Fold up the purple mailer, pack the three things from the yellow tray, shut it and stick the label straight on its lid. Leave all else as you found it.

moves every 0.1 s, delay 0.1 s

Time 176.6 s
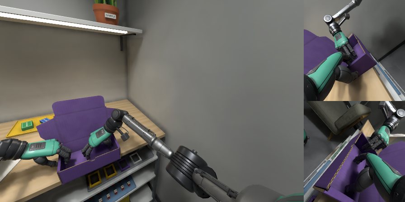C525 R442619351486598517419498441083t515498624i524596625m506596625r490540566l478539560e530581309 L413614331513597521417522448011t515460624i523433625m506436624r490458556l478459552e392576229 E474517

hold
hold
hold
Ri503503499
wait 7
Ri503503499
hold
hold
L501513501
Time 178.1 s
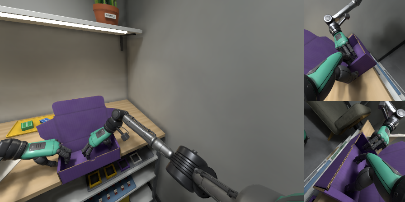C525 R442619351486598517419498441083t515498625i524596625m506596625r490540566l478539560e530581309 L413614331513597521417522448011t515460624i523432625m506436624r490458556l478459552e392576229 E474517

L500516500
L500516500
Ri503502500 L500516500497500500500
hold
hold
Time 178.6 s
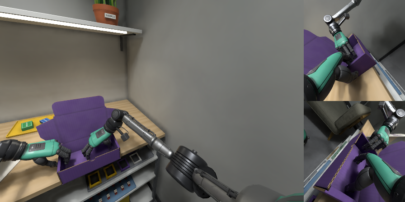C525 R442619351486598517419498441084t515498625i524596625m506596625r490540566l478539560e530581309 L412615331512597522417522448011t515460624i523432625m506436624r490457557l478459552e392576229 E474517

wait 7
Ri503501500
Ri503501501
hold
hold
hold
hold
hold
Ri504502499
hold
hold
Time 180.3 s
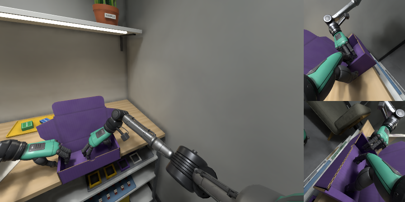C525 R442619351486598517419498441083t515498625i524596626m506596625r490540566l478539560e530581309 L412615331512597522417522448010t515460623i523432625m506436624r490457557l478459552e392576229 E474517

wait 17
L500518500
L500521500
hold
hold
hold
hold
hold
hold
hold
hold
hold
Ri504500499
Rt500499499i504502499m500501500
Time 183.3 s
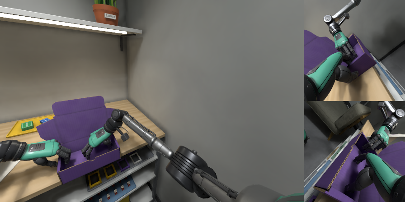C525 R442619351486598517419498441083t515498625i524596625m506596625r490540566l478539560e530581309 L412615331512597523417522448011t515460623i523432625m506436624r490457557l478459552e391576229 E474517

Rt500493499i504505500m500507500 L501515501t500501500i500498501m500497501r500501501
Rt500489498i504509500m500510500 L502505501t500517502i501489501m500487501r500500503l500500502
Ri503510499 L503495501495500500500t500531502i501480501m500477501r500501505l500501503
Rt500496499i503509498 L503485502496500501500t500534500i501480500m500477500r500501504l501502506
Ri502506497 L502477502497500503500
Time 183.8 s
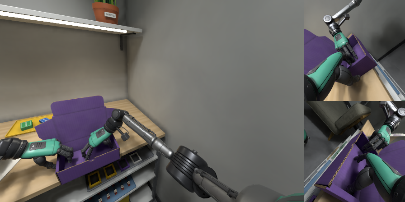C525 R443620350486598516419498441096t515488623i526605625m506605625r490540566l478539560e531581308 L414613330512598519417520448047t515480626i524418626m506419626r490458561l478460555e392575228 E474517

Ri501506497m500501500 L501476500496499505500r500500502l501501504
R500503499 L501478500495499506500r500500502l500500502
R499499499i501506497 L500480501495499506500r500500502
R498494499503501500500i501506497 L493482497494491502500r500500502
R498490499505502502500i500506497 L482485488493477496500e487489481
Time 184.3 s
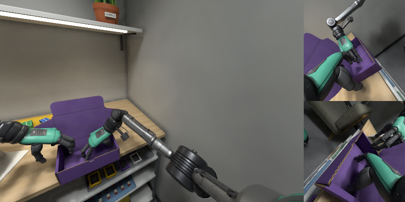C525 R443619350487598517419500441096t515488623i526606624m506606625r490540566l478539560e531580308 L414601330502599511417508444073t515497624i524409625m506409625r490459564l479461560e391569232 E474517

R493492500509503505500i499502499 L467486481492467492500r500501501
R484497501512505508500i498500500 L454487478491465490500r500501501
R477501502514506510500i499500500 L450489482491465490500
R474502504514505510500 L454490488491465491500
R477503503514505510500 L468493497494466491500
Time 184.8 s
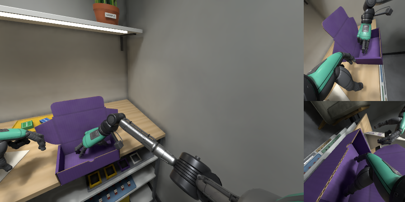C525 R435617352477590537415500448096t515487623i524605625m506606625r490540566l478539560e534585306 L393594321514599500466505406073t515497624i524409625m506409625r490460566l479461560e384564219 E474517

R482503502515506511500 L484496506499467490500
R489504501511504508500 L496499512502469490500
R496506501505502504500 L500500515505470490500
R499510501 L501501517506469490500e499501493
R500514501 L502502519506469490500
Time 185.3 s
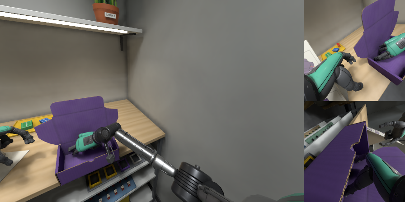C525 R427619354469578554411497454096t515487623i524605625m506606625r490540566l478539560e535591302 L387592326530594514526507404073t515497624i524409625m506409625r490460566l479461560e382563212 E474517

R501512501 L503501515505478492500
L502502507503490496500
hold
R500508501t502500500 L499501501
Rt502501500i504498500m500499500
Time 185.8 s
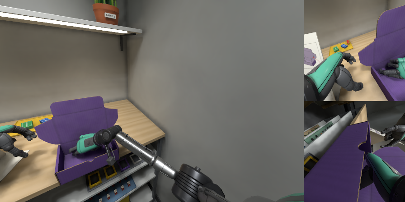C525 R427621354468578554411496454096t514487623i521606624m506606625r490540566l478539560e535592301 L388592332533590528551509414073t515497624i524409625m506409625r490460566l479461560e382564212 E474517

Rt502506502i503494501m500495500 L507500503t500505500i499494500m500495500
Rt501508502i503494501 L519500507t500511500i499489500m500489500
Ri503495501m500494500 L525500503t500514499i500487499m500486500
L523500494i500492499
Ri503496500 L522501485i500496499
